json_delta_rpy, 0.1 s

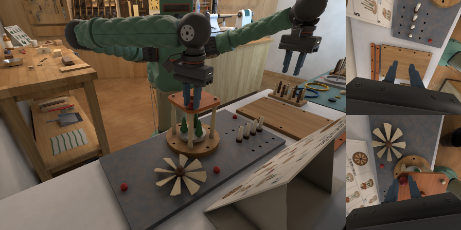R 885 -151 1020, 0 0 -100, -81 -59 0, 26. L 816 253 1070, 0 0 -100, -93 -35 0, 31. Camera 1395 -320 1287, -85 18 -50, 22 98 -2

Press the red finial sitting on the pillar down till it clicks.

{"right": {"position": {"x": 0.0, "y": 0.0, "z": 7.1}, "grip": 0.32}}
